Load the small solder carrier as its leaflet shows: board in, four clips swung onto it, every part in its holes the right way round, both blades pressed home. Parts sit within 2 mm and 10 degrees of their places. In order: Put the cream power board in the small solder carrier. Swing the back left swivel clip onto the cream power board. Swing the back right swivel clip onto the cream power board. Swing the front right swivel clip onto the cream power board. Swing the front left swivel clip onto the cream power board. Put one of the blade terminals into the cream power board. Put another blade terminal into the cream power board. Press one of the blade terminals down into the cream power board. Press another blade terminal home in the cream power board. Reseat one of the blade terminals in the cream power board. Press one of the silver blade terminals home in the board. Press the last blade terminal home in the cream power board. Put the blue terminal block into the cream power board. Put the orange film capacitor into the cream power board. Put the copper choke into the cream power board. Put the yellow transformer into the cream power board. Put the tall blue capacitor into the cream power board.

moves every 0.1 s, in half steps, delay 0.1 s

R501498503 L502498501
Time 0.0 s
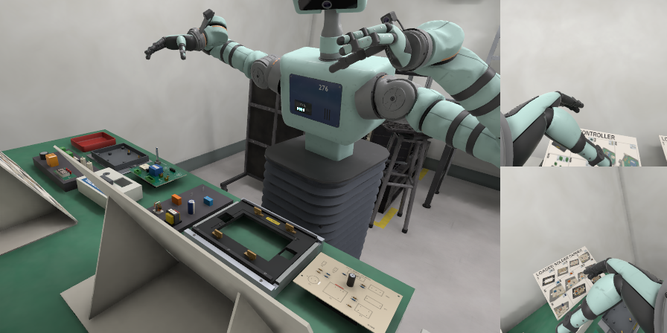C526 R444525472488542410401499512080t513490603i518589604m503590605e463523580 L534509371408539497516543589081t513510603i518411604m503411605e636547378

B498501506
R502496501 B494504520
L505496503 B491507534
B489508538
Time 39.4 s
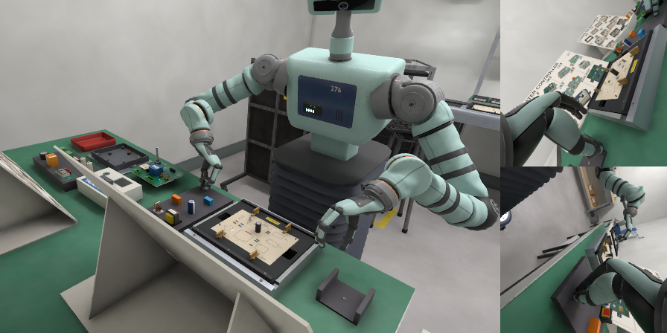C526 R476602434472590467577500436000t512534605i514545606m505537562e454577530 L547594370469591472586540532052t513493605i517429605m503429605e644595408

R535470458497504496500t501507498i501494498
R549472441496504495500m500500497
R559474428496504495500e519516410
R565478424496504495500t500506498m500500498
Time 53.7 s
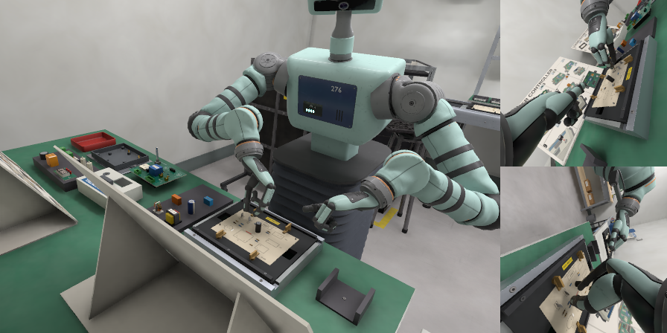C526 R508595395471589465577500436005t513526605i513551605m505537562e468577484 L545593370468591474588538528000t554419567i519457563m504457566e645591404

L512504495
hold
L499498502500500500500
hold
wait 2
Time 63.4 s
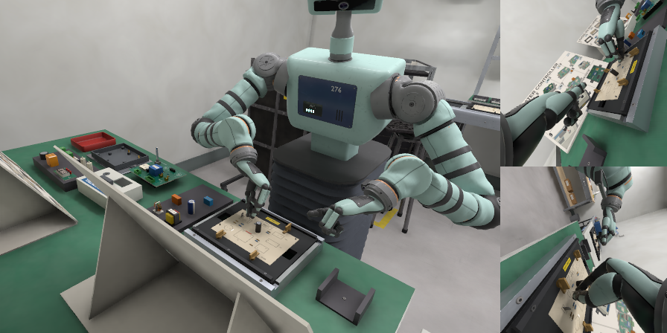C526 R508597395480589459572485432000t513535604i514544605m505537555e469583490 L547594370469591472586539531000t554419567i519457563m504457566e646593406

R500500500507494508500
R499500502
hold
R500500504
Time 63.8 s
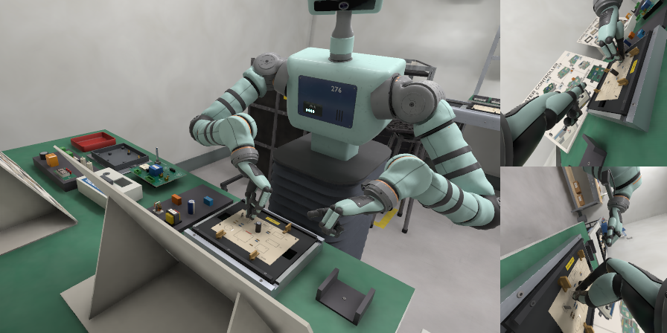C526 R507598395478589461574489434000t513535604i514544605m505537555e468581489 L547594370469591472586539531000t554419567i519457563m504457566e646593406

R501502503
R501502503
R501502503
hold
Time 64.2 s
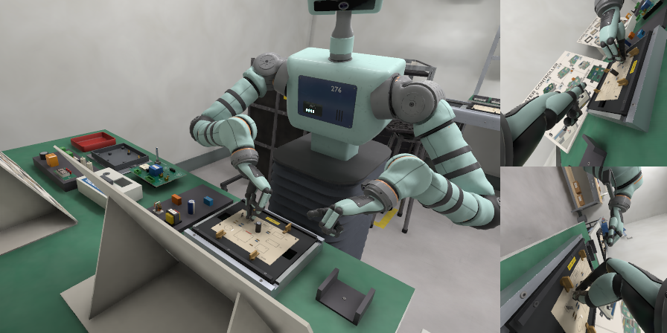C526 R508599395478590461574489434000t513535604i514544605m505537555e468582489 L547594370469591472586539531000t554419567i519457563m504457566e646593406

hold
hold
R499498502e505506498
hold
hold
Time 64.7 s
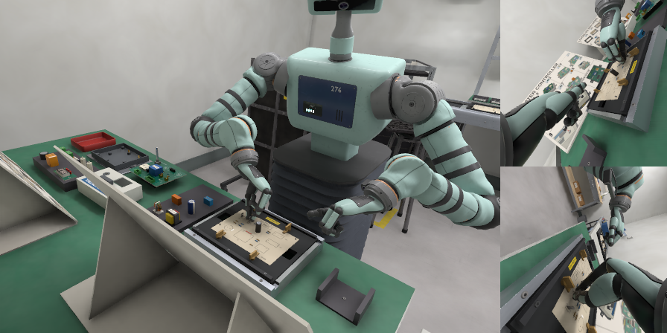C526 R508599395478590461574489434000t513535604i514544605m505537555e469583489 L547594370469591472586539531000t554419567i519457563m504457566e646593406

R499498502t501503499i501496499m500500501
Rt500501500i500499500m500500501
Rt500499500i500501500m500500499
Rt500498500m500500499
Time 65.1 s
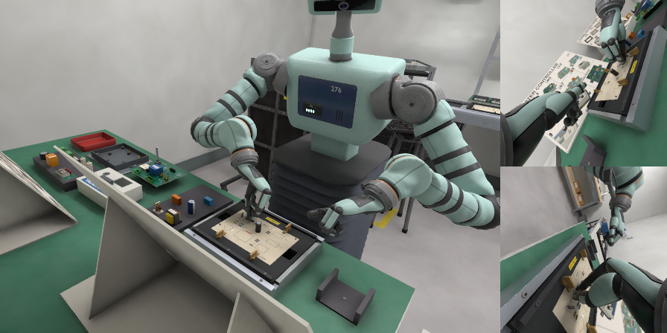C526 R508599395478590461574489434000t513534604i514545606m505537556e469583489 L547594370469591472586539531000t554419567i519457563m504457566e646593406

Ri500502500
Rt501497500i500503500
Rt500493500i499506499m500500501
Rt500485500i499511499m500501503
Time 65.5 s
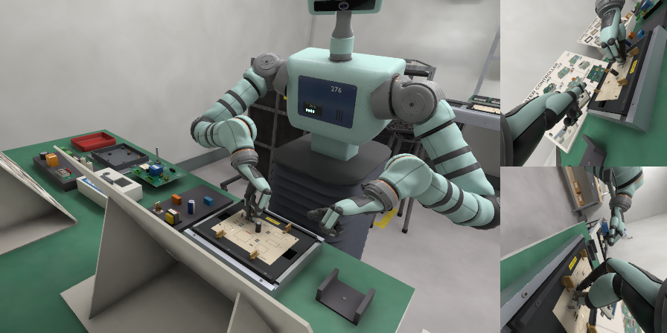C526 R507599395478590461574489434000t513533604i514547606m505537555e469583489 L547594370469591472586539531000t554419567i519457563m504457566e646593406

Rt500478500i499515500m500501503
Rt501478500m500499505
Rt502481499
Rt502484500m500499503
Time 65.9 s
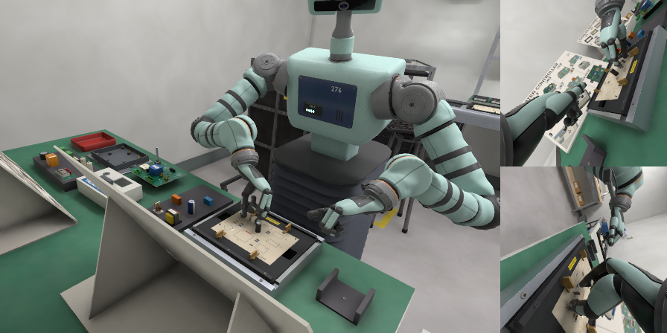C526 R508599395478589461574489434018t512518603i513562605m505537560e469583489 L547594370469591472586540532000t554419567i519457563m504457566e646593406

Rm500500502
Rt502486501
hold
Rt503485501 L491492509499506497500
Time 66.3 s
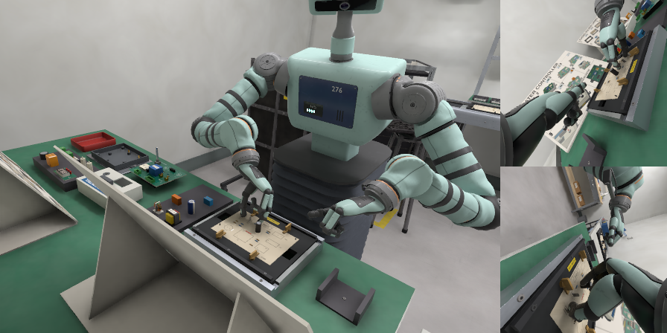C526 R508599395478590461574489434021t512517603i513563605m505537562e469583489 L547594370469591472586539532000t554419567i519457563m504457566e645593406

R493498508 L481490513501514494500
R489486512 L474490518501524489500
R480472519t503484501 L466490524502532488500
R459472537501500503500 L458492529503538486500
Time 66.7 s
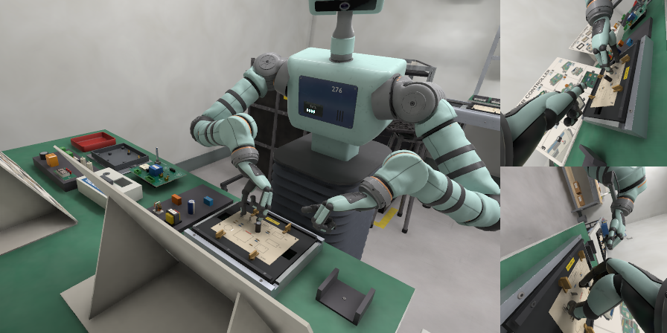C526 R506596396478589461574490434025t515513604i513563605m505537562e467581490 L542593373471593478593533516000t554419567i519457563m504457566e642587398

R439482551503498506500t499493501 L452494533503542483500
R429490561503498506500t498508500 L452498533504546481500e443468450
R426498566504498505500t498512500 L452502533504548481500e433474456
R431506562504498505500 L449504533505548482500e426478461
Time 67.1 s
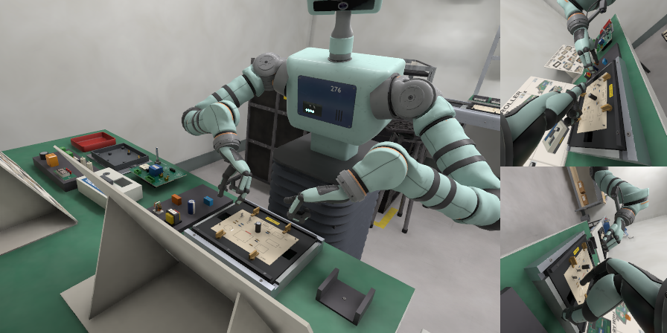C526 R491594409475589463575494435027t514510605i513563605m505537562e458577504 L531594381479597489597519484000t554419567i519457563m504457566e631580387

R440510554504498505500t499505500 L449508533506546481500e417480467
R458514538506498506500 L449510533504546481500
R475518525503498506500 L452512533503546483500
R489512512503500504500 L458514529504540484500
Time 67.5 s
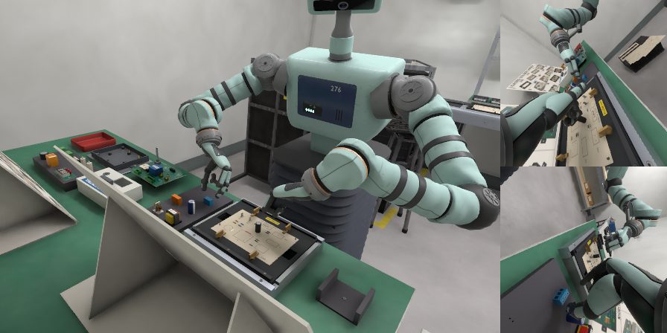C526 R481598418471589465577499436022t513515605i513563605m505537562e455576514 L520597388491600497587506451000t554419567i519457563m504457566e612575381

R498500503 L466514524503532486500
L473512519501524489500
L481510514501518494500
L491504509501510498500
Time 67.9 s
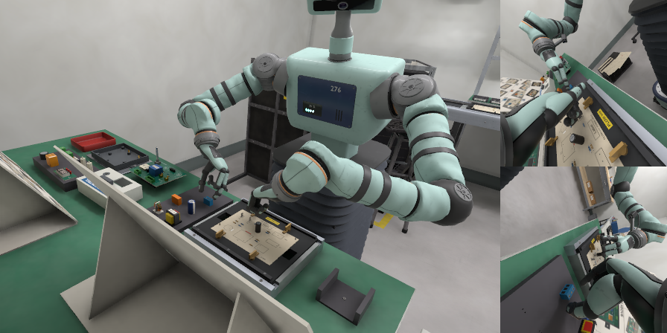C526 R481599418471589466576500435022t513515605i513563605m505537562e455576514 L514601392500600500575500434000t554419567i519457563m504457566e600573381

hold
hold
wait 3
R502498501 L503498499
hold
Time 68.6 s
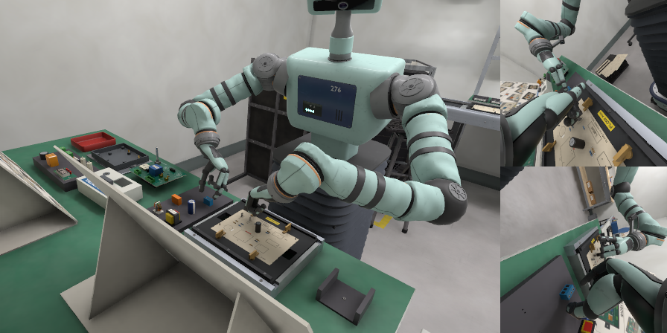C526 R481599418471589466576500435022t513515605i513563605m505537562e455576514 L513601393500600500574500433000t554419567i519457563m504457566e600573381

L503498499
hold
R502496501
L501498503
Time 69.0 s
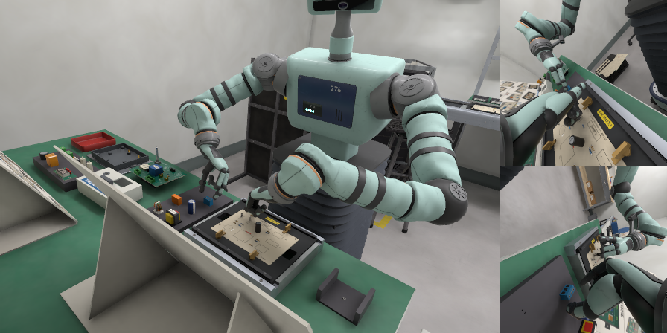C526 R481599418471589466576500435022t513515605i513563605m505537562e455576514 L514601392500600500574500433000t554419567i519457563m504457566e600573381

L501504503
L500510500
L500510500
L502506501
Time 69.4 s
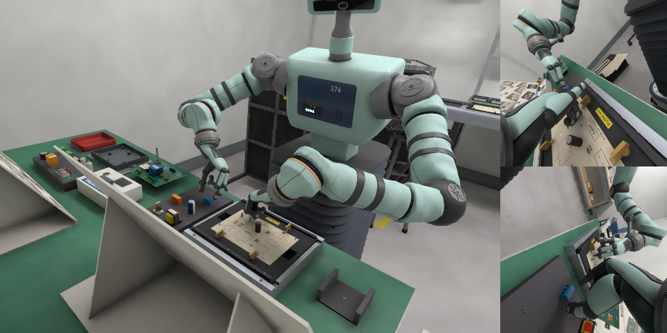C526 R481599418471589466576500435022t513515605i513563605m505537562e455576514 L513603392500600500574501433000t554419567i519457563m504457566e600575381

L503506502
L503506502
L503506499
L503506499499500497500
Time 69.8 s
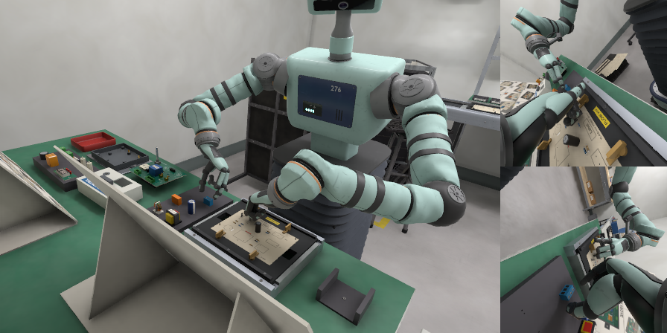C526 R481598418471589465576500436022t513515605i513563605m505537562e455576514 L514604392499600500574501433000t554419567i519457563m504457565e600575382

Lm500500501
hold
hold
L501508498
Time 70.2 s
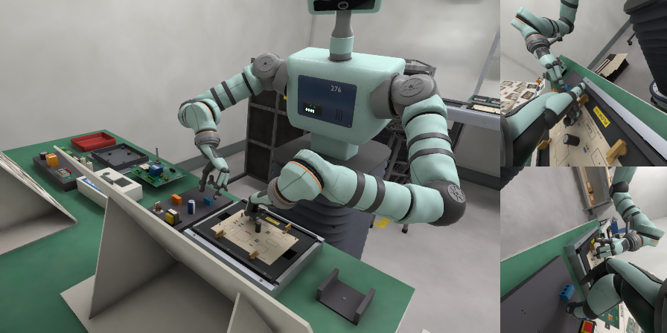C526 R481599418471589466576500436022t513515605i513563605m505537562e455576514 L514604392499600500574501433000t554419567i519457563m504457565e600575382

L501510498
L501512498m500501502
L501514498
hold
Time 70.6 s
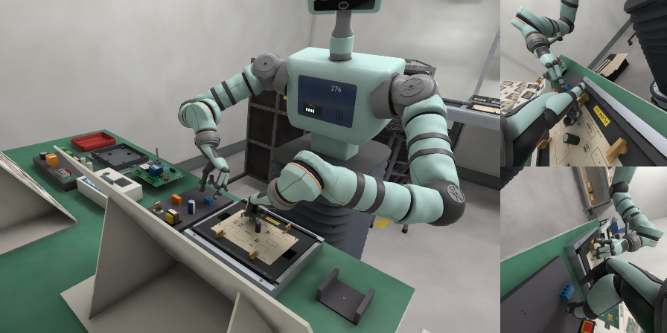C526 R481598419471589465576500436022t513515605i513563605m505537562e455576514 L513604392499600500574501433000t554419567i519457563m504457565e600575382

hold
hold
hold
hold
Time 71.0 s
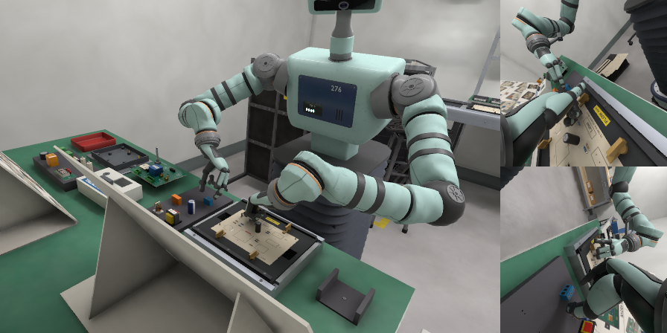C526 R481599419471589465576500436022t513515605i513563605m505537562e455576514 L513604392498600501574502433000t554419567i519457563m504457565e600575382

L502508501
L502502501
L502496501
L503488504
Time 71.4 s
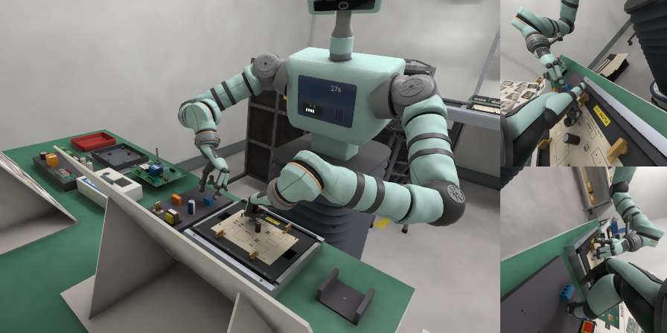C526 R481599418471589466576500435022t513515605i513563605m505537562e455576514 L513604392499600500574501433000t554419567i519457563m504457566e600575382

L503476504
L503468504m500499499
L501476503
hold
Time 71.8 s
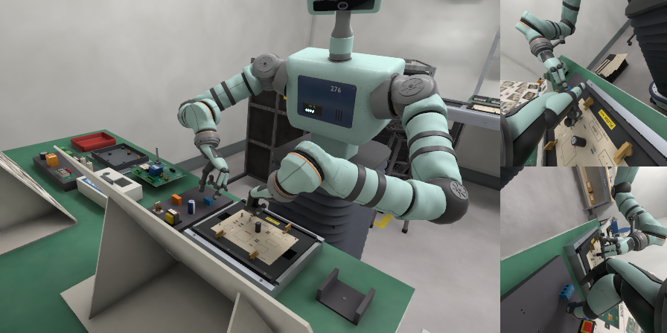C526 R481598418471589465576500435022t513515605i513563605m505537562e455576514 L513599392500600500574500433000t554419567i519457563m504457566e599572380

L502498501
hold
R502498501t500503500i500498500 L503496502499498502500
Rt500504499i500496499 L509490496500492504500
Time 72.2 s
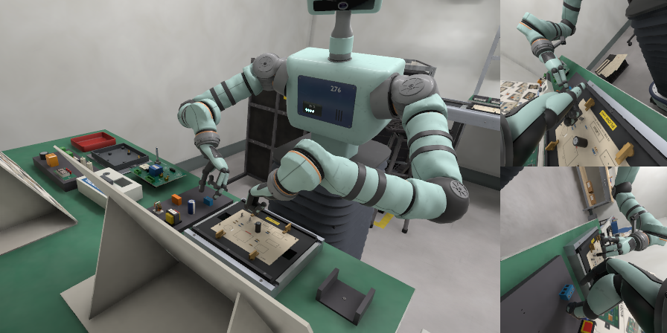C526 R481599418471589466576500436021t513516605i513563605m505537562e455576514 L514599392500600500575500434000t554419567i519457563m504457566e600572380

Rt500502500i500498500 L518486492499486506500
R502500501t500505499i500495499m500500499 L528482486498478508500e542512503
R501502503t500499500i500501500m500499500 L537482479498470512500e557516505
R503504504t500499500m500500501 L543482476497462517500e573514509
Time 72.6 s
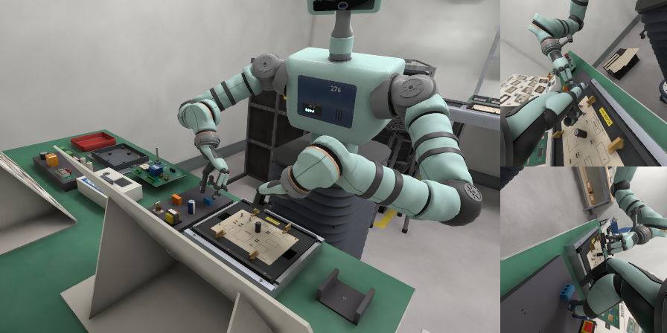C526 R481599418471589465576500436015t513520604i513559605m505537562e455576514 L519596389493600498585505447000t554419567i519457563m504457566e610574380

R502504501i500502501m500500501 L548482472497456517500e581514516
R502504501 L551486471496454519500
R501508503 L551490471496454519500
R501508503 L551492471496454519500
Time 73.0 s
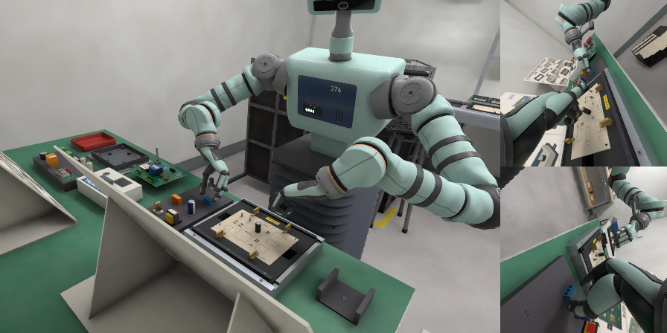C526 R481601418471589465576500435018t513518604i513561606m505536563e455577515 L529593381480598491596517479000t554419567i519457563m504457566e629577384

R499506502 L552494469496454519500
R500504500 L551496471496456519500e558532548
R502504501 L549500475495456518500e545540555
R501504503 L543502476496460516500e534540554
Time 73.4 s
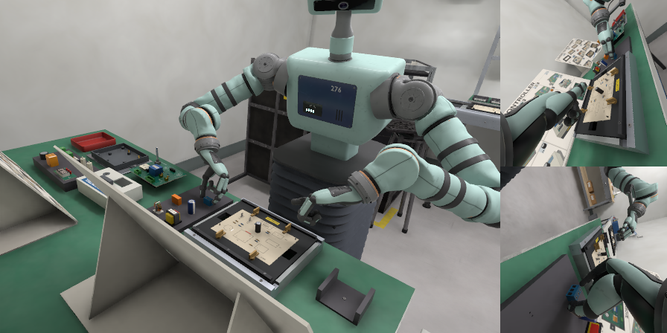C526 R481603418471589466576500436018t513518604i513561606m505536563e456578515 L540592374471594480594531512000t554419567i519457563m504457566e643583395

R501502503 L536504481497466514500
L527508485497474510500
R501500503 L520508488497480505500
hold
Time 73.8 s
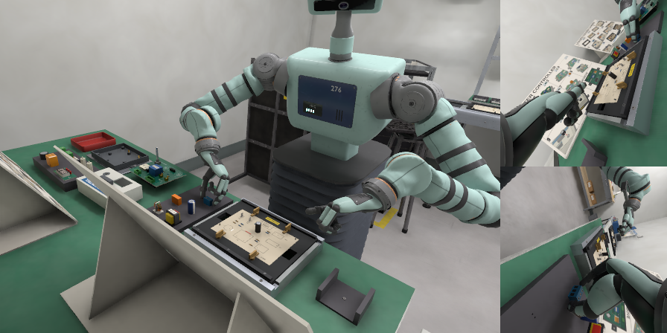C526 R481603418471589466576500436018t513518604i513561606m505536563e456579515 L547594370469591472587539531000t554419567i519457563m504457566e647590404

hold
hold
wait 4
Rt500505500i500494500
hold
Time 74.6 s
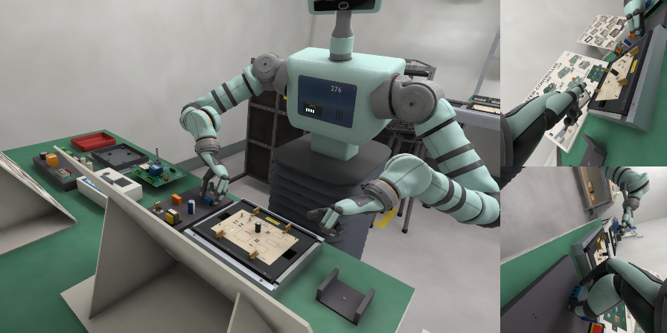C526 R481604418471589466576500436016t513519604i513560606m505536563e456579515 L547594370469591472586539532000t554419567i519457563m504457566e647590404

Rt500505500i500494500
Rt500504500i500494500
Rt500499500i500498499
Rt500504499i501494498m500500498
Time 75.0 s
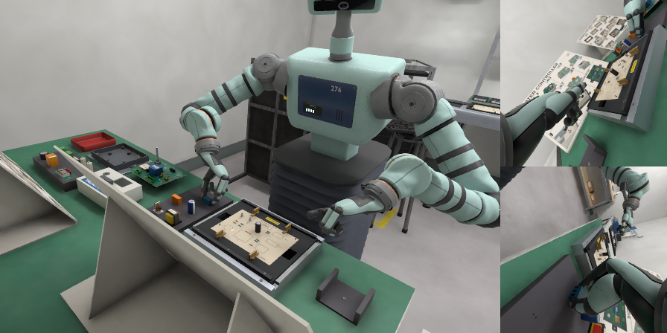C526 R481604418471589466576500436011t513522605i513555606m505537563e456579515 L547594370469591472586539532000t554419567i519457563m504457566e647590404

R502488501t501505499m500500497
R504472497t501506499
R519462487m500500497e499490469
R540460470t500506499m500500497e507494447
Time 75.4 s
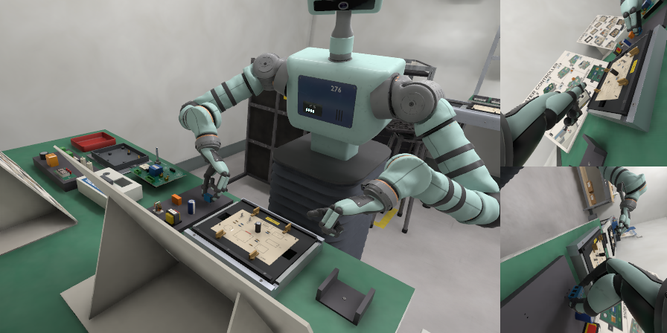C526 R483599417471589466576500435010t513522605i513554605m505537560e456577512 L547594370469591472586539532000t554419567i519457563m504457566e647590404

R558464454e515494428
R573472444e525496418
R579480441m500500498
R580486439
